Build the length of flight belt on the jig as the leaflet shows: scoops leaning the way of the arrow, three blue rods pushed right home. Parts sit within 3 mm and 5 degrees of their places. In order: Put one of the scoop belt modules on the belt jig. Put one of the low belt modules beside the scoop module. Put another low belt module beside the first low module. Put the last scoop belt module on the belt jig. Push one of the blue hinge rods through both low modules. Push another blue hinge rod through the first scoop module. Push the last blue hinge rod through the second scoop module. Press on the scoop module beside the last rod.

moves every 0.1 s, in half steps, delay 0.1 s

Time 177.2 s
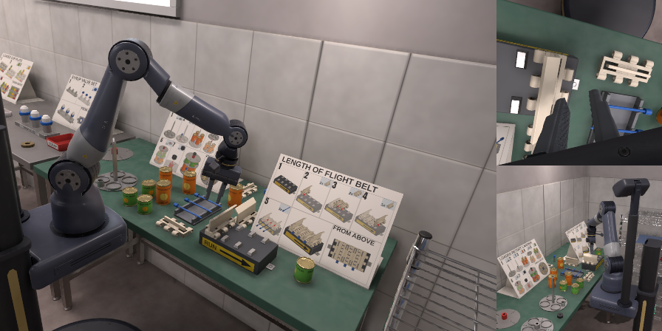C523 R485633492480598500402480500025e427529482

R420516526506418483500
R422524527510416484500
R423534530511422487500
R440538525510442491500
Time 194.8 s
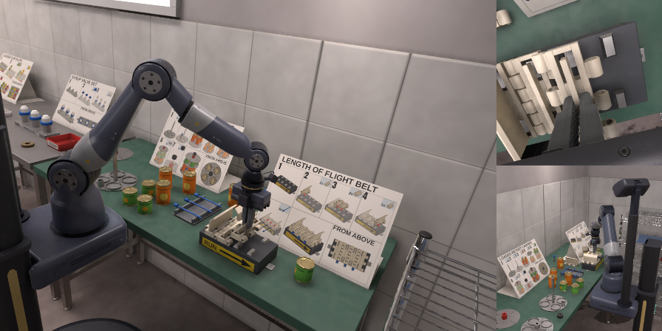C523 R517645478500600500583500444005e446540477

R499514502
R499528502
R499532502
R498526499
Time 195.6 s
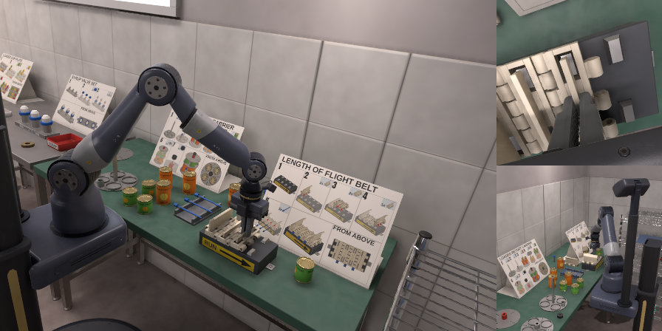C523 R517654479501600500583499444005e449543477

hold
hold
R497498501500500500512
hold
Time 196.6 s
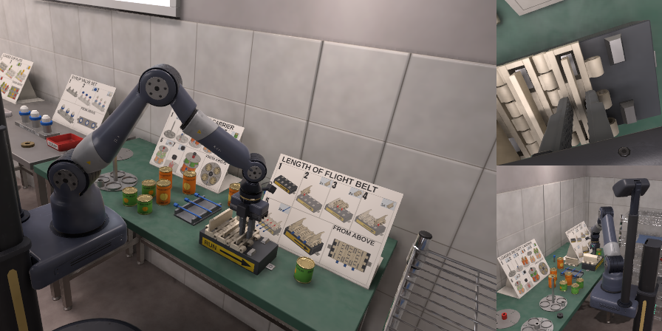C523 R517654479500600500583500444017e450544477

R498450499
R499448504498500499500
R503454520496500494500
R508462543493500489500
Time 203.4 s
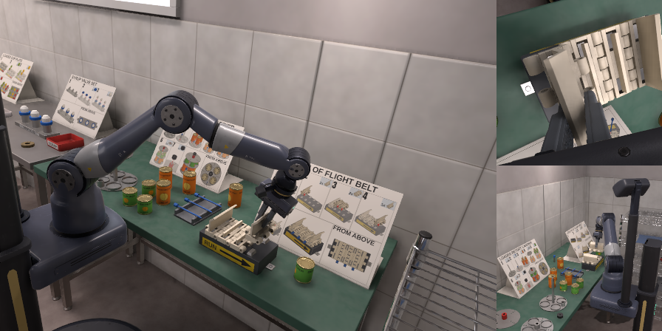C523 R527638472472594518422466552014e462558469

R497518501
hold
R498498499
hold
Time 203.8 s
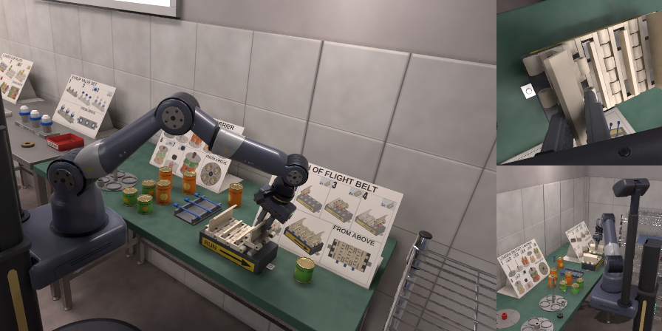C523 R527642472473594519422467552014e463559468

R498500499
R497512501501500503500
R497526501
R497530501
R497524501
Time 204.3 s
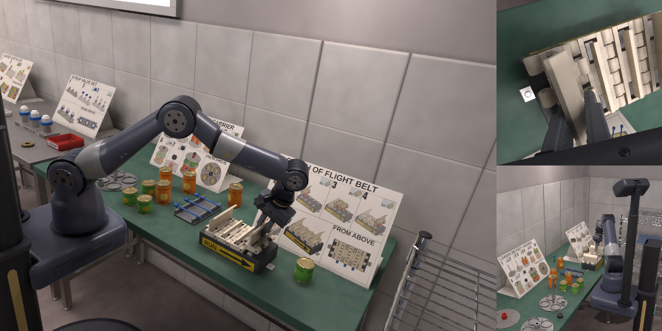C523 R527646472471594519422465552014e464561468

R497520501
R497516501
R498510499
hold
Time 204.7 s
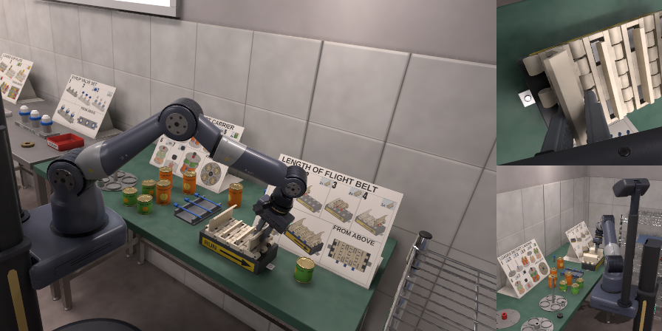C523 R527650472472594519422466552014e465562468

hold
R497498501500500500514
hold
hold
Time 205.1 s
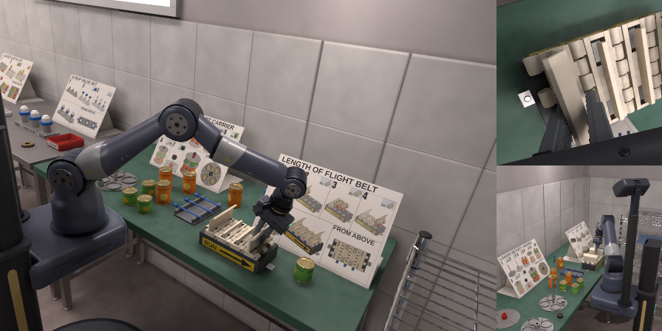C523 R526650472471594520422465552022e465562468

hold
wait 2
R504482495
R510462491
R515444488
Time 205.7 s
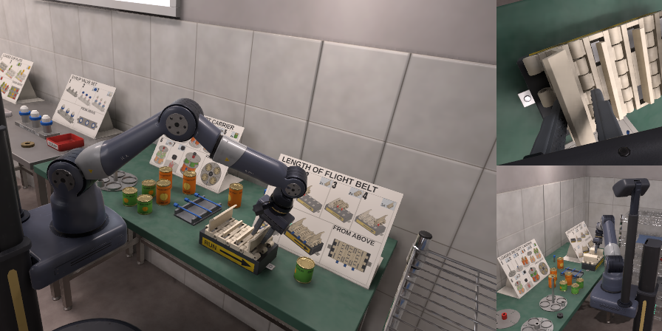C523 R527649472471594520422465552028e465562468

R517436489500498500503
R512440491500496500500
R500450500498490499500
R475464516496474494500
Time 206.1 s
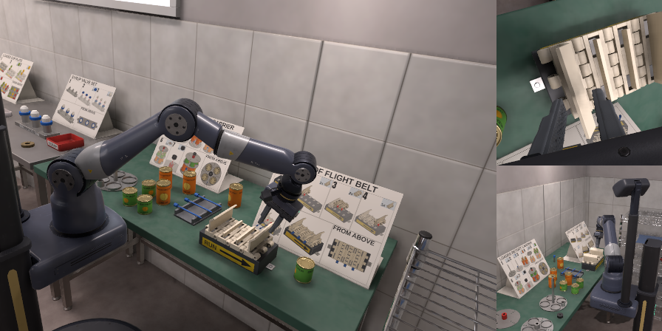C523 R530637470471594519421465551031e465562467

R448476537495456490500
R427488555496440488500
R415498565497432486500
R407502569497430484500
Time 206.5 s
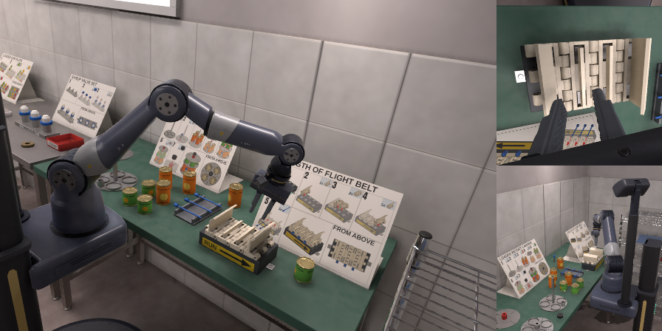C523 R521631477474596508407472525031e456549474

R405504568499432485500
R407506570502436488500
R405506574504442489500
R405504574504450489500
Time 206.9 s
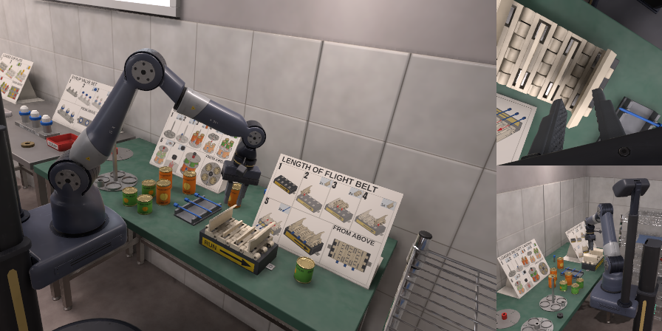C523 R501633492484599496404484476031e436534483

R405504574505458491500
R405508574505462493500
R408512573504466495500
R407516575506466496500
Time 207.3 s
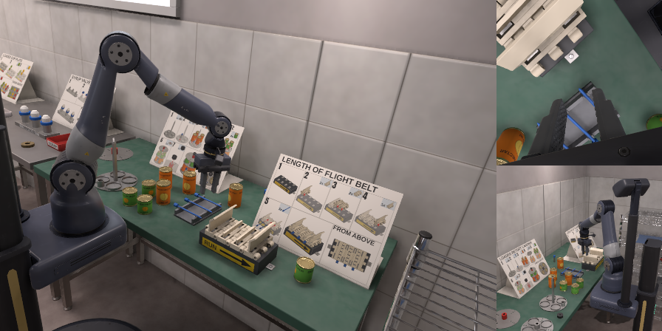C523 R477635510495600495419493441031e416526487

R411520574508466496500
R415524571508468496500
R424524562505472498500
R443526545505478498500
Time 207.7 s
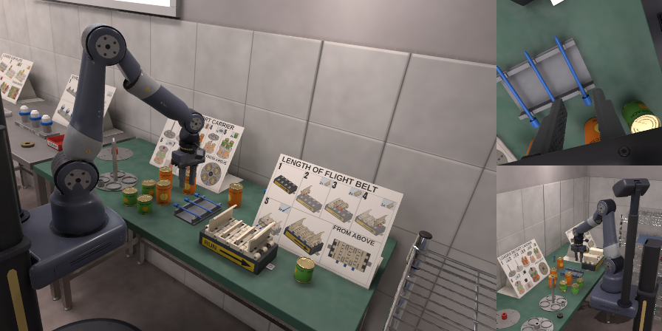C523 R460639524499600498434498425031e409524489

R466530528504488499500
R484534514502496501500
R496532505
R500520500
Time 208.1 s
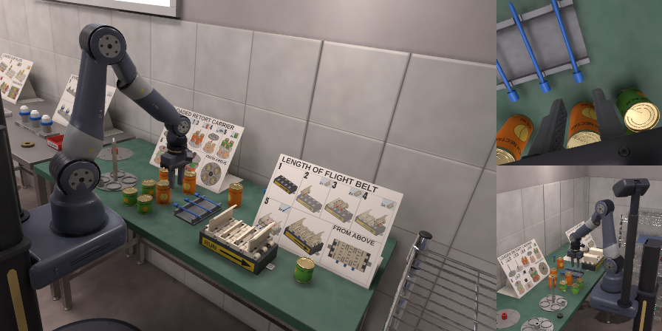C523 R451645531500600500443500418031e408524493

R501506498
R501500498
hold
hold
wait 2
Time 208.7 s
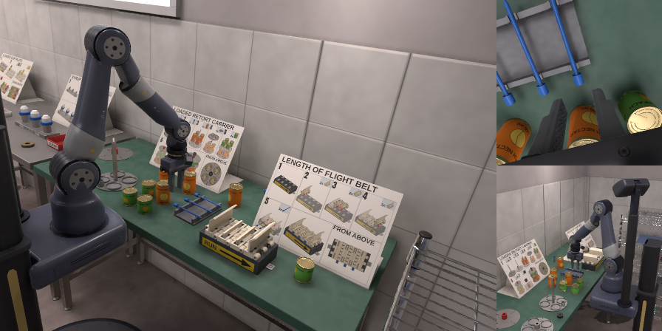C523 R451648531500600500443500418031e410525494

R503500499
hold
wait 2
R500512500
R500526500
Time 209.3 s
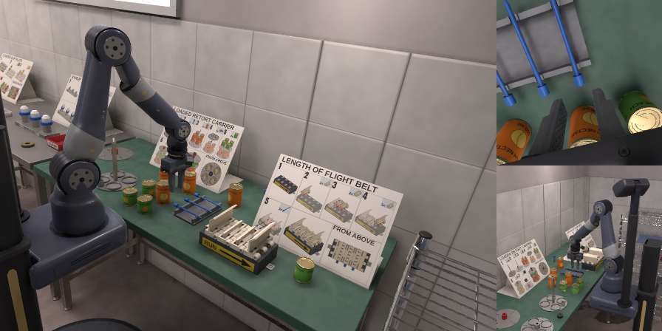C523 R452648531500600500443500418031e410525494

R498544499500498500500
R497556501
R497556501
R498548499
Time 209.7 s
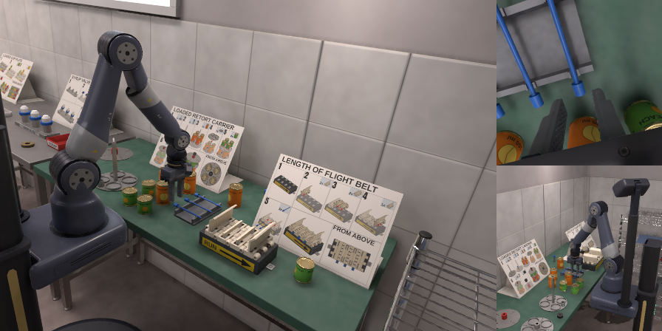C523 R451659531500600500443500417031e416528499

R500536500
R500524500
hold
R499502497
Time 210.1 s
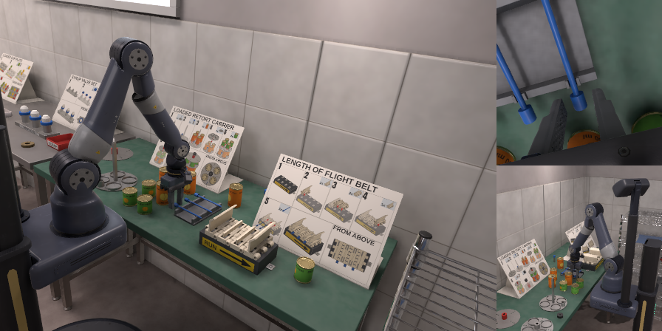C523 R451666531500600500443500418031e422532505

hold
R501500498502500501469
hold
R500500500500500500500
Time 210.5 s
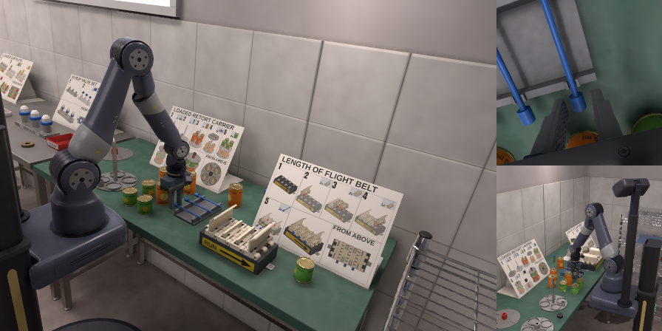C523 R451666531500600500444500417024e422532505

hold
hold
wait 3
R501480498
R499458497
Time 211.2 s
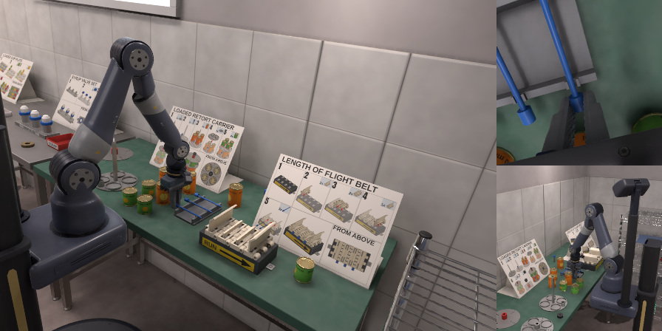C523 R451666531500600500444500417013e422532505

R501434492500502500500
R503422480500504500500
R506426449500508500500
R506436417500510500500
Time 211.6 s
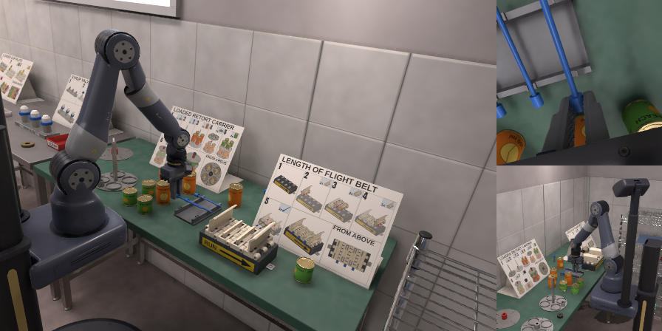C523 R452653529500600500443501418013e413526496

R506456394497510501500
R509476382497508501500
R522490380
R539498386498496499500
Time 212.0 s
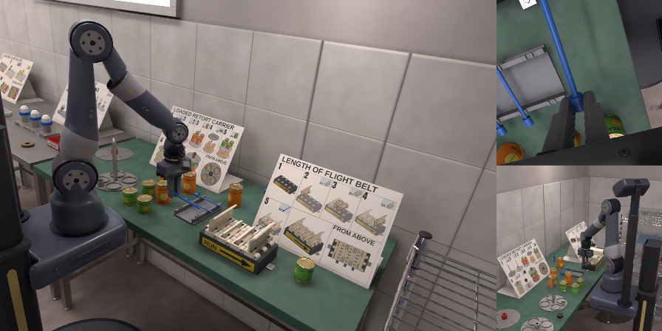C523 R454643508500600501437501422013e402522482

R554502392498480499500
R566504399497464501500
R574506406496440501500
R574506418496422499500
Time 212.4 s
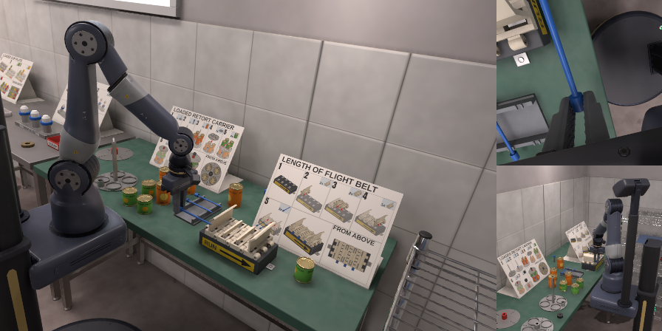C523 R465643485500600501448501414013e407523478

R569506433498412499500
R561506448498410499500
R556506456498408499500
R552504461500408500500
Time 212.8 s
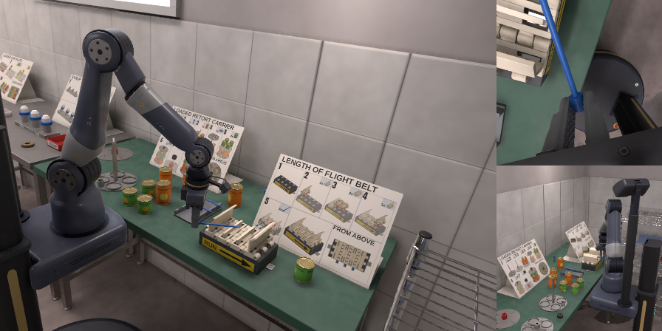C523 R480644470500600500509500400013e419526474

R554504462500406500500
R553506464500410500500
R546506468500430500500
R535506474498454499500
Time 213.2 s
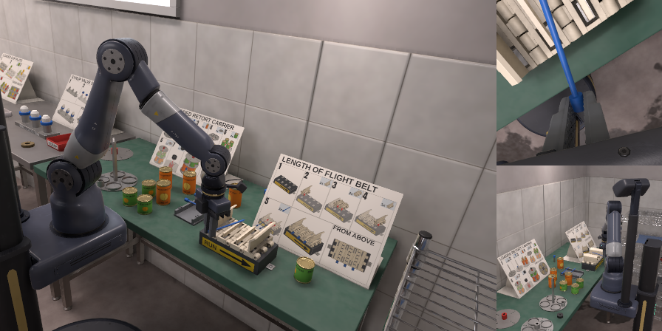C523 R491645462500600501570501428013e429530470

R519504488499476497500
hold
R500498500
hold
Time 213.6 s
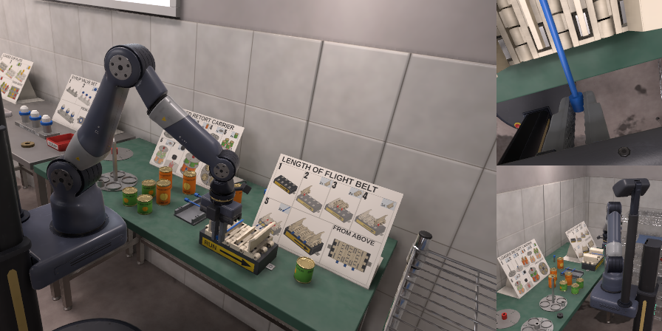C523 R496646459500600500584500445013e433532469

R497498497
R488498485
R480496472
R466496452500502500500
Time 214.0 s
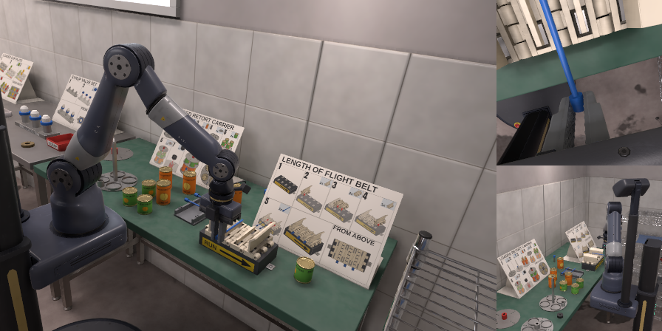C523 R496646457500600500584500445013e432532468

R457498436
R454512432499502502500
R457528442
R471544464
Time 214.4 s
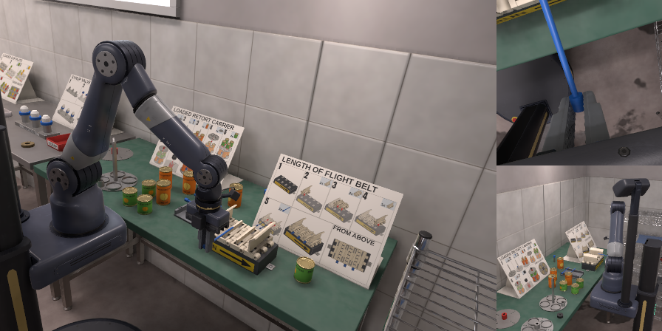C523 R488646445500600500583500444013e428530463

R486552486
R497544501
R502530507
R502516505
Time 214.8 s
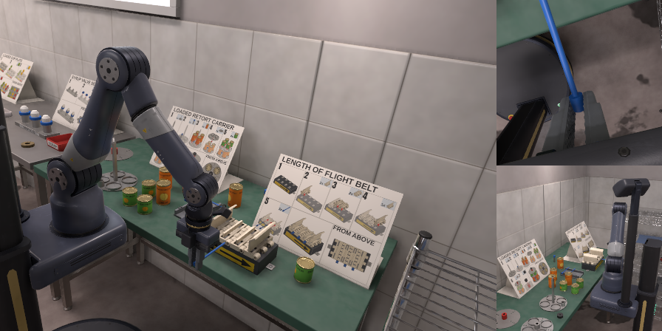C523 R484656440500600500583500444013e432533459

R501506503501500498500
hold
hold
hold
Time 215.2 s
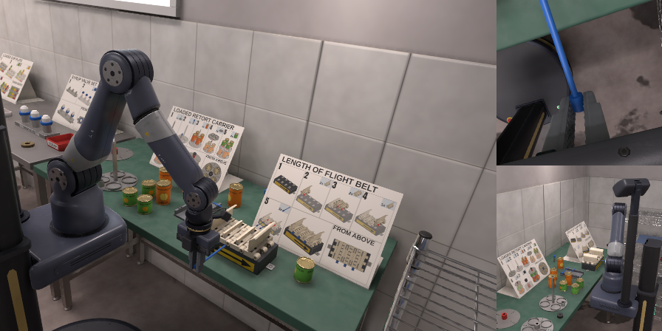C523 R484659440500600500583500444013e434534459

hold
R499498502
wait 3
R504500506
R509500512
R510500514
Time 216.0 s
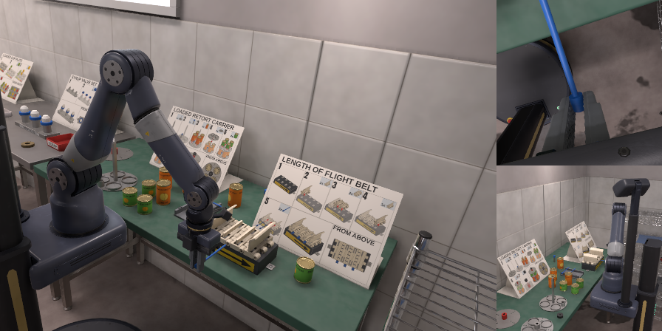C523 R485659442500600500583500444013e434534460

R508500513
hold
hold
hold
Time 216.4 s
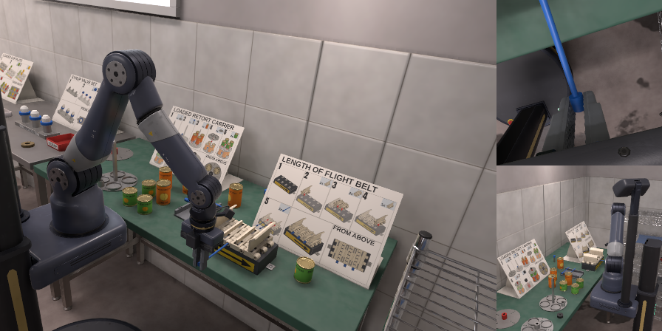C523 R486659443500600500583500444013e435535460

R508500513
R516500525
R522498533
R526498541
R527498544
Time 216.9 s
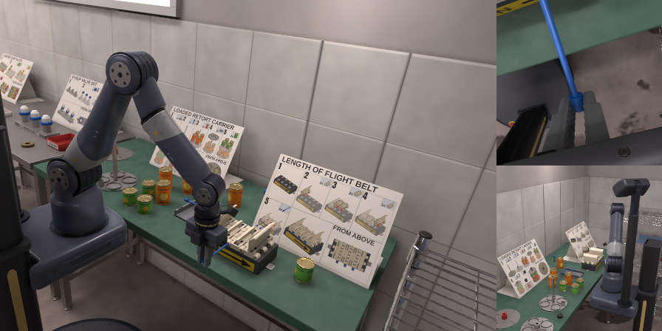C523 R489659448500600500583500444013e436535462

R529500544
R529500542
R529498542
R526498539
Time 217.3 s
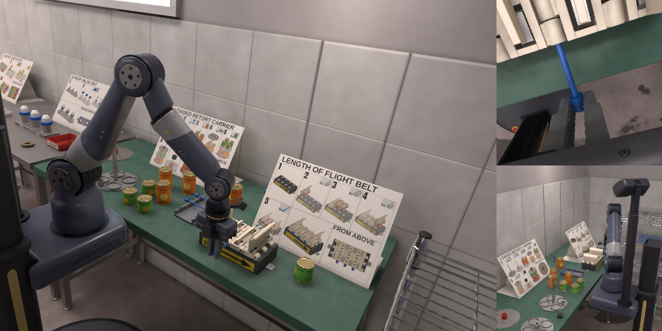C523 R495659457500600500583500444013e440537467

R521498535
R516498527
R512500519
R510500514
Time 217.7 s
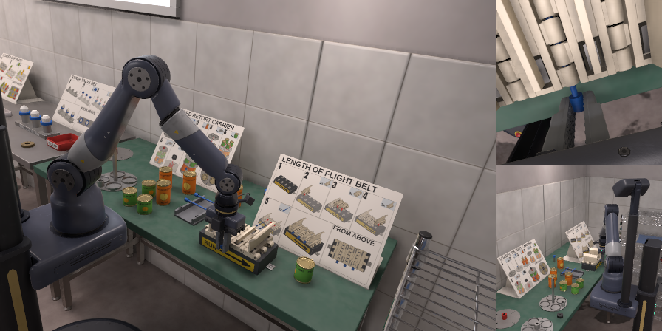C523 R500658465500600500583500444013e442538470

R508498513
hold
hold
R501498504500500500513
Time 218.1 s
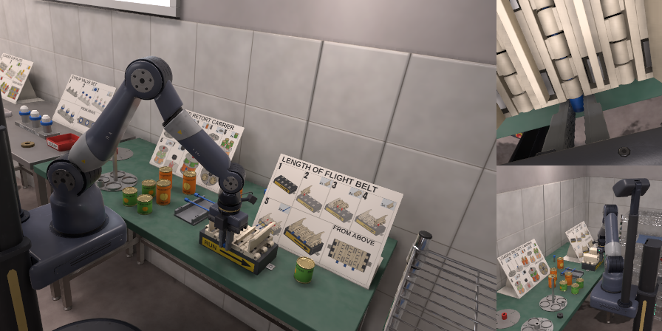C523 R502659467500600500583500444013e443539471

hold
hold
hold
R500500500
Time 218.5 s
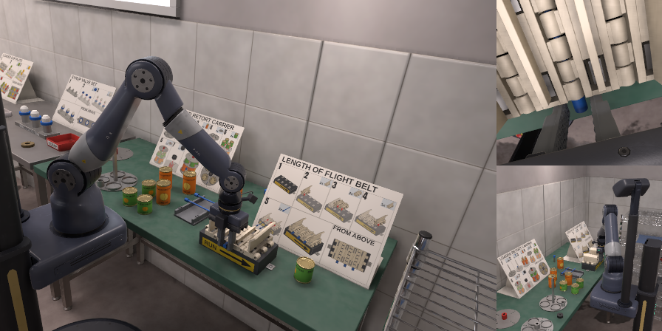C523 R502658468500600500583500444026e443539472

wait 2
R496482494
R491460488501500498504
R483436483
R475420487500504500500
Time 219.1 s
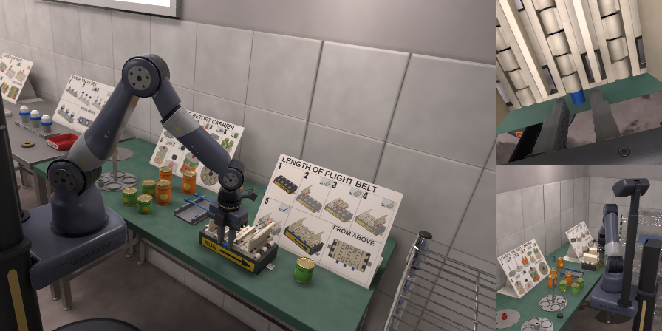C523 R502654466500600500583500444027e440537471

R461414507499514502500
R449420535499522502500
R442440566500532500500
R441464592500542500500
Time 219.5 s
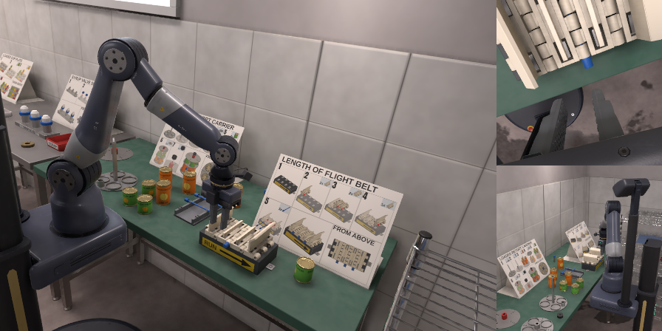C523 R494637468500600500577500437030e425528473

R447490604502548501500
R454506611502550501500
R455510613500556500500
R455510613500562500500
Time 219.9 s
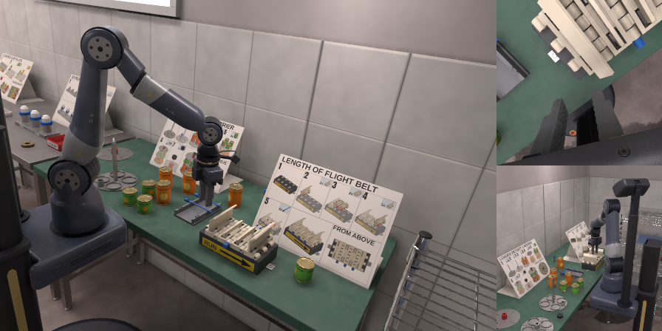C523 R482633490500600500551500414030e414524480

R454510615503566499500
R454510615503568499500
R452512615502572501500
R453516613504572501500
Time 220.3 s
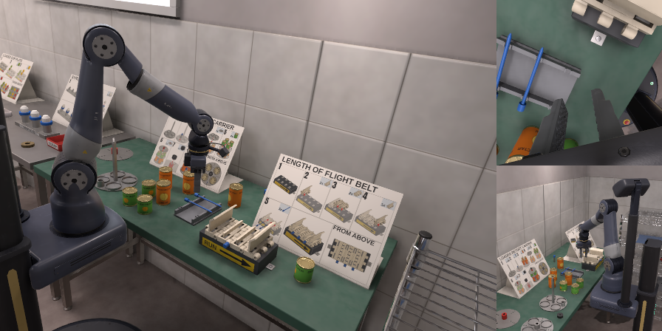C523 R471635514501600499505499400030e411524486

R455522607504570499500
R462526595503564499500
R472528571502548501500
R484530545502530501500
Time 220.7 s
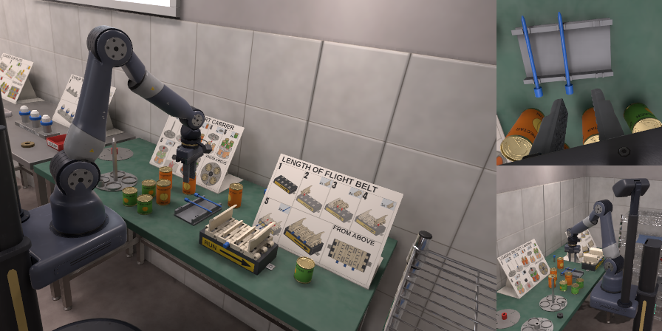C523 R462639536500600499455500411030e412526495

R493534521502514501500
R497534508
R498522499
hold
